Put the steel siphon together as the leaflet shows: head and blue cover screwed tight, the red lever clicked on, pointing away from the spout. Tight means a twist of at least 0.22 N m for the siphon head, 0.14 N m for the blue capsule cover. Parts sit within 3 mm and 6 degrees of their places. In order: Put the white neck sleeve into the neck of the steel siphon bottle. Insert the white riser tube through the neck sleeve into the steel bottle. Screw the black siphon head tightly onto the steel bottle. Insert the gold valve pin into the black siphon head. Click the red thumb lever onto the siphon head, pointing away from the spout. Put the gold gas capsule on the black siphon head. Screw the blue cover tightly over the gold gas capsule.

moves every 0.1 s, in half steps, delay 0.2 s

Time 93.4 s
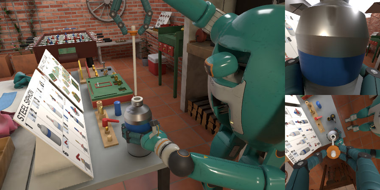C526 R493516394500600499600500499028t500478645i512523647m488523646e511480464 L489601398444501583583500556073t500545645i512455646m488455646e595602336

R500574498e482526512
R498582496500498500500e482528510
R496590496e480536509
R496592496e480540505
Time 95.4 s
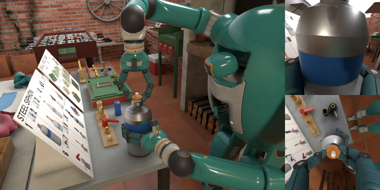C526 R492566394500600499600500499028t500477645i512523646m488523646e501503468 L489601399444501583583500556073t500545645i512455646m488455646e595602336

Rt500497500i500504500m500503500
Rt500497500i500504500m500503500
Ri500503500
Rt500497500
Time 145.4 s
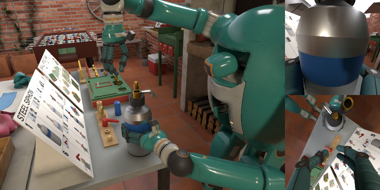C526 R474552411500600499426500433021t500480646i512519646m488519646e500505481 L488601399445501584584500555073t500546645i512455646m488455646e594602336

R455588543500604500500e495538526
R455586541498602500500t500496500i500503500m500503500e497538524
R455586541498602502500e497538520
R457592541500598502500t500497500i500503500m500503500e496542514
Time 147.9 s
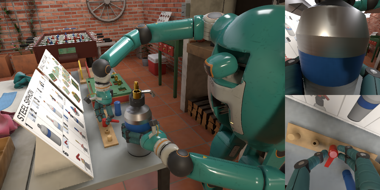C526 R453611430495600497432498573018t500482645i512518647m488518647e498533490 L488601399445501584584500555073t500546645i512455646m488455646e594602336

Ri500496501m500501501
Rt500503499i500499499m500497499
Rt500511496i500496497m500493497
R500498500t500509497i500497498m500495498
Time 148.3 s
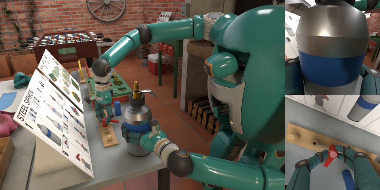C526 R453611430495600497432498573019t500481645i512516647m488518647e498533490 L488601399445501584584500555073t500546645i512455646m488455646e594602336

R500484500t500508497i500496498m500495498
R500466498t500508497i500494498m500494498
R504440496500494500500t500509497m500493498
R508420492500480500500m500492498e500452508
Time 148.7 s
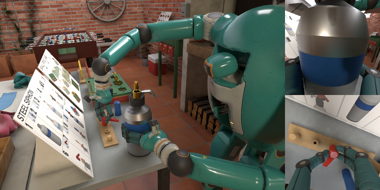C526 R453608430495600497432498573015t500484644i512516646m488518646e498531491 L488601399445501584584500555073t500546645i512455646m488455646e594602336

R516408484502452500500i500493498
R527410473504426498500t500509497
R535410467506410498500t500510496i500492498m500491497
R537410463506404498500t500512495i500491497m500490496
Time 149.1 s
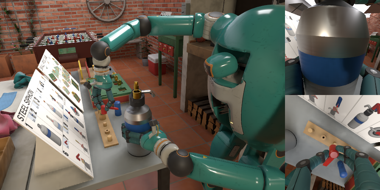C526 R457589427495600496412498547015t500484645i512516646m488517646e498521492 L488601399445501584584500555073t500546645i512455646m488455646e594602336

R535412463504404498500t500513495m500489496e501456480
R535412463504404498500i500490497
R535410465504402500500
R537410463504402500500
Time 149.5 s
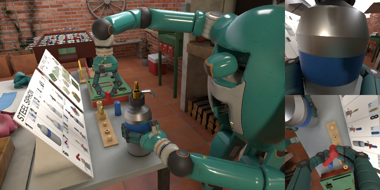C526 R465570419498600497403497476014t500485644i512516646m488517646e499512488 L488601399445501584584500555073t500546645i512455646m488455646e594602336

R537412463504402498500
R537416463506404498500
R541422461504404500500e509462460
R545430455502402500500e511464458
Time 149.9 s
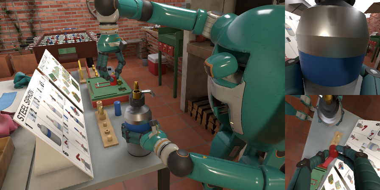C526 R473551411500600499444499417014t500485645i512516646m488517646e500505481 L488601399445501584584500555073t500546645i512455646m488455646e594602336

R553448449502402500500e509476454
R557468444504404500500e507488450
R557490444502414500500e505498454
R551506451500430498500
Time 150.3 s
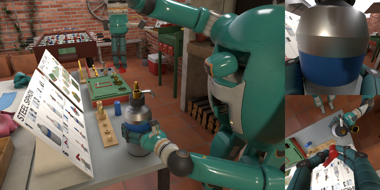C526 R484539400500600500515500401014t500485645i512516646m488517646e502499471 L488601399445501584584500555073t500546645i512455646m488455646e594602336

R531518471500458498500
R514522490500484500500
R504514498500496500500
R500506500
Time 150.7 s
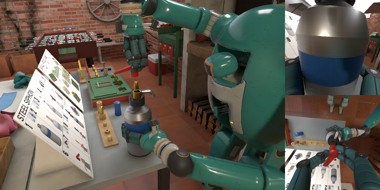C526 R492542394500600500548500412014t500485645i512516646m488517646e502501466 L488601399445501584584500555073t500546645i512455646m488455646e594602336

hold
hold
hold
R502510504492488500500
R502520506486478500500
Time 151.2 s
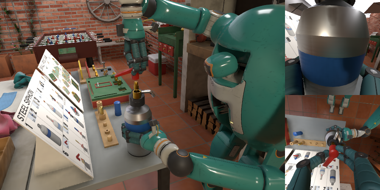C526 R492543394500600500548500412014t500485645i512516646m488517646e502501466 L488601399445501584584500555073t500546645i512455646m488455646e594602336

R500524506490484500500
R500522502
R502522498
R502522498
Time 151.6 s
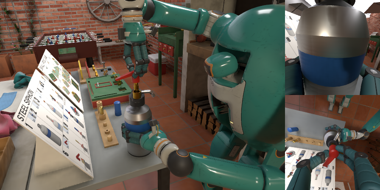C526 R492547394500600493557494418014t500485645i512516646m488517646e500505471 L488601399445501584584500555073t500546645i512455646m488455646e594602336

R500520500
R500520500
R500518500
R500516500
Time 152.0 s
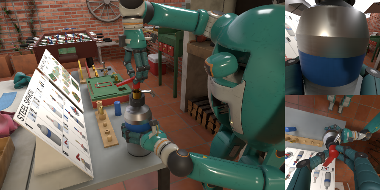C526 R492551394500600493557494418014t500485645i512516646m488517646e499508471 L488601399445501584584500555073t500546645i512455646m488455646e594602336

hold
hold
R500504500i500490496m500490498
R500500500t500510496i500492497m500493498
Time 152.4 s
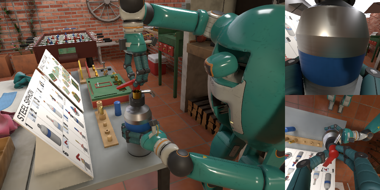C526 R492553394500600493557494418014t500485645i512516646m488517646e499509471 L488601399445501584584500555073t500546645i512455646m488455646e594602336

Rt500503499i500497499m500497499
Rt500499500i500501500m500501500
Rt500498500i500502500m500502500
Rt500497500i500503500m500503500
Rt500497500i500503500m500503500
hold
Rt500498500m500500499
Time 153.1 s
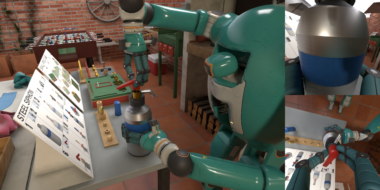C526 R492553394500600493557494418022t500481645i512519646m488521646e499509471 L488601399445501584584500555073t500546645i512455646m488455646e594602336

R502496500t500498500i500502500m500500499
R502484500t500498500m500501500
R498466502t500498501m500501501
R490446510502508500500m500501501e508464502
R481436523504520500500
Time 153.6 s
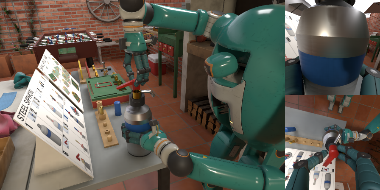C526 R492551394500600493557494418025t500478645i512521646m488521646e500507471 L488601399445501584584500555073t500546645i512455646m488455646e594602336

R461456545506540498500
R444490566506558498500
R436522574506568498500
R438540572506568500500
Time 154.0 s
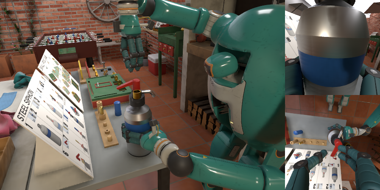C526 R486540401500600497538497407027t500477646i512522646m488522646e501501476 L489600399445501584584500555073t500546645i512455646m488455646e594602336

R444554568504568500500e497518548
R448558563500568500500
R450564561500566500500
R450568559500566500500
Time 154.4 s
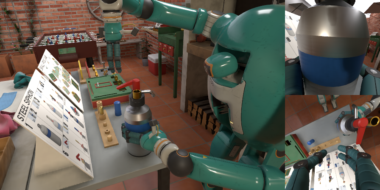C526 R473550417500600500487500401027t500477646i512522646m488522646e500506486 L488600399445501584584500555073t500546645i512455646m488455646e594602336

R452568557500566502500
R452566557500564502500
R452564559500564502500e501524528
R452568559500564500500e501524524
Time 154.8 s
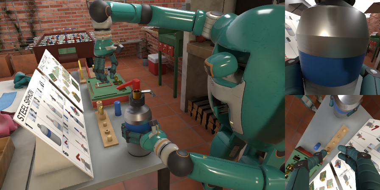C526 R462564429500600500440500420027t500477646i512522646m488522646e500513494 L488601399445501584584500555073t500546645i512455646m488455646e594602336

R455574553500560500500
R461578547500552502500
R473576533500536502500
R487570520500520500500
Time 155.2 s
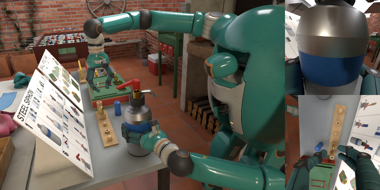C526 R451580441501600500411501455027t500477646i512522646m488522646e500520498 L488601399445501584584500555073t500546645i512455646m488455646e594602336

R494552508500508500500
R498534502500504502500
R500516498
R502506500
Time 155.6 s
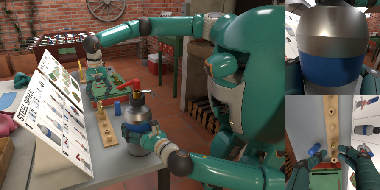C526 R448593445501600500405501469027t500477646i512522646m488522646e500526498 L488601399445501584584500555073t500546645i512455646m488455646e594602336

hold
R500500500
hold
R500500500
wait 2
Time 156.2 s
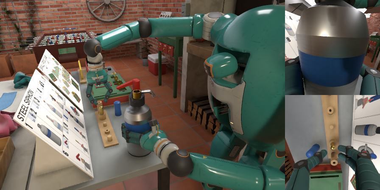C526 R448595445500600500405500469027t500477646i512522646m488522646e500526498 L488601399445501584584500555073t500546645i512455646m488455646e594602336

R500512502t500503499m500499500
R500524502t500506498i500497499m500496499
R500536502t500501499i500500501m500499500
R500540500t500503499i500498500m500497499
R500536500t500500501i500499501m500498501
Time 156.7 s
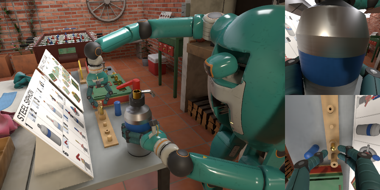C526 R448599445500600500405500469021t500481644i512520646m488520646e500529498 L488601399445501584584500555073t500546645i512455646m488455646e594602336

R500526500t500501500i500499500m500499500e500506492
R502514500502500500500t500504499i500496499m500496499e500500494
R500502500t500501500i500499500m500499500
Rt500504499i500496499m500496499
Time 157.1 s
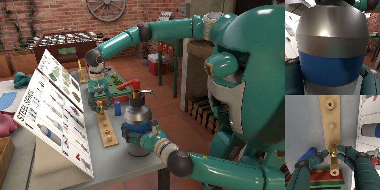C526 R448605445500600500405500469019t500482644i512519646m488518646e500531497 L488600399445501584584500555073t500546645i512455646m488455646e594602336

Rt500499501i500500501m500501501
Rt500502499i500497499m500498499
Rt500502502i500496501m500497501
Rt500502501
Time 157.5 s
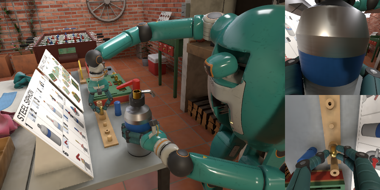C526 R448605445500600501405500469015t500484644i512517646m488516646e500531497 L488601399445501584584500555073t500546645i512455646m488455646e594602336

Rt500502501i500496501m500497501
Rt500501500i500495500m500495500
Ri500498499m500499499
Rt500505498i500496498m500497498
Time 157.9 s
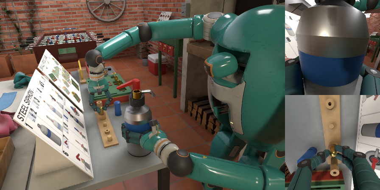C526 R448605445500600501405500469011t500485646i512513647m488513647e500531497 L488601399445501584584500555073t500546645i512455646m488455646e594602336

Rt500510496i500494497m500495497
Rt500512495i500493497m500492497
R500496500i500493497m500493498
R500482500i500492497
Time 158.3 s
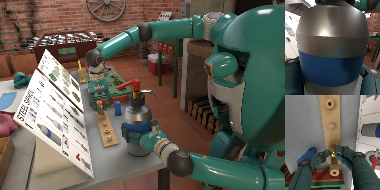C526 R448605445500600501405500469008t500487645i512512646m488512646e500531497 L488601399445501584584500555073t500546645i512455646m488455646e594602336

R500462498t500509496
R500434498
R500410498
R502398498
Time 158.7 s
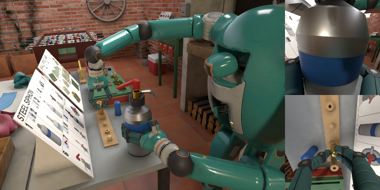C526 R448597445500600501405500469007t500487645i512512646m488512646e500527498 L488601399445501584584500555073t500546645i512455646m488455646e594602336

R504394496e504444500
R504392492e504444496
R506390490e504448492
R510394488e504452486
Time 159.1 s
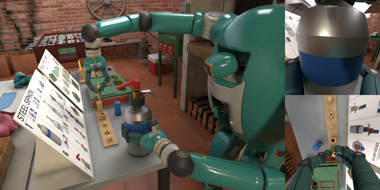C526 R448574444500600500405500469007t500487645i512512646m488512646e500516498 L488601399445501584584500555073t500546645i512455646m488455646e594602336

R512390482e506450482
R515394476e505450474
R519400469e507454470
R527404461e507454466
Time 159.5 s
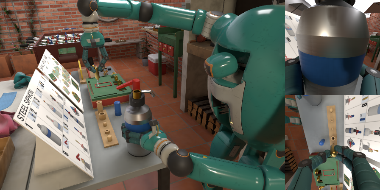C526 R451551441500600500405500468007t500487645i512512646m488512646e501505494 L488601399445501584584500555073t500546645i512455646m488455646e594602336

R535412451e509456460
R544428439
R552444427498500500500e511460456
R558472418e509466456
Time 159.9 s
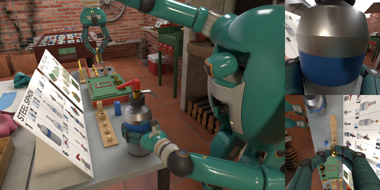C526 R459531430500600501405500468007t500487645i512512646m488512646e503496486 L488600399445501584584500555073t500546645i512455646m488455646e594602336

R562488414e507476454
R564500412e505488450
R564498412e507490446
R564500410e508492440
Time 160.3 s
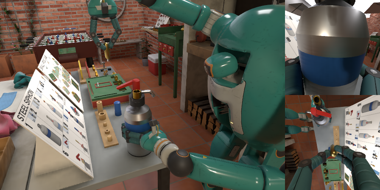C526 R472528412500600501405500468007t500487645i512512646m488512646e505490476 L488601399445501584584500555073t500546645i512455646m488455646e594602336

R564502412e510492438
R564504412
R562510416
R548532435
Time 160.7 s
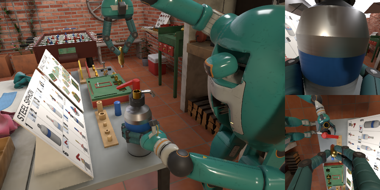C526 R486528393500600501405501468007t500487645i512512646m488512646e507489462 L488601399445501584584500555073t500546645i512455646m488455646e594602336

R531554459
R516552482
R504534494
R500518500 Lt500473496i500524497
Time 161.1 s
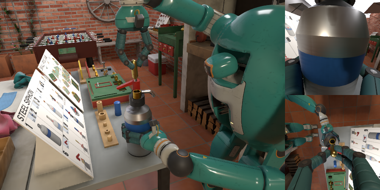C526 R494538383501600501405501468007t500487645i512512646m488512646e507493455 L488601399445501584584500555073t500546645i512455646m488455646e594602336

hold
hold
R500500500
hold
hold
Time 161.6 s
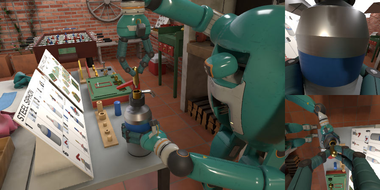C526 R494540383501600501405501468007t500487645i512512646m488512646e507494455 L489601399445501584584500555073t500546645i512455646m488455646e594602336

R502508500498500506500
R504518500498500510500
R502520502e500498508
R502520500
R502518500
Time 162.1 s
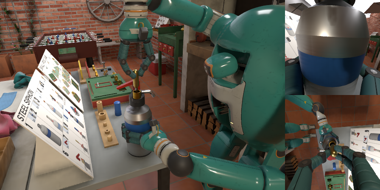C526 R494543383496600500405496469007t500487645i512512646m488512646e506494456 L489601399445501583584500555073t500546645i512455646m488455646e594602336

R500522500
R500516500
R500512500
R500506500
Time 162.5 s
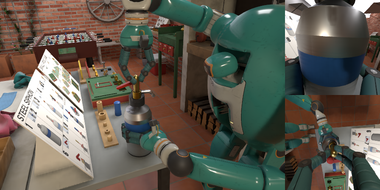C526 R494547383496600500405496469007t500488645i512512646m488512646e506496457 L488601399445501584584500555073t500546645i512455646m488455646e594602336

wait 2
Rt500504499i500496499m500496499
Rt500501500i500499500m500499500
Rt500498500i500502500m500502500
Rt500497500i500503500m500503500
R500502500t500497500i500504500m500504500
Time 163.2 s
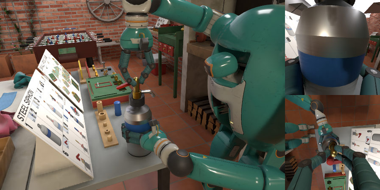C526 R494548383496600500405496469010t500486645i512513647m488513647e505496457 L488601399445501584584500555073t500545645i512455646m488455646e594602336

hold
Rt500498500
hold
R502490500t500498500m500501500
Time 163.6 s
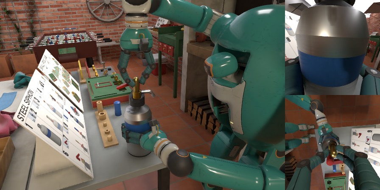C526 R494548383496600500405496469016t500483645i512517647m488517647e505496457 L488601399445501584584500555073t500546645i512455646m488455646e594602336

R502474500i500501500
R498452506m500501500
R492432516t500499500
R485438540500500498500t500498500i500502500m500502500
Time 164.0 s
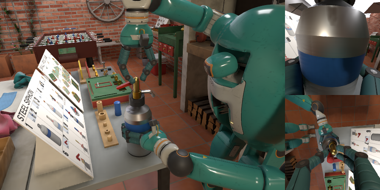C526 R494543383496600500405496469019t500481645i512518647m488517647e506494457 L488601399445501584584500555073t500546645i512455646m488455646e594602336

R472468571500500496500
R464506589500500494500t500497500i500503500m500503500e484504582
R464530593t500498500
R466544587t500497500i500503500m500503500
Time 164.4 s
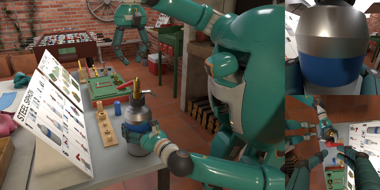C526 R488535397499600499405498469023t500479645i512519647m488519647e505491469 L488601399445501584584500555073t500546645i512455646m488455646e594602336

R468556583
R468562579502500498500t500498500i500502500m500503500
R470566577m500502500
R470568577t500498500i500502500m500502500
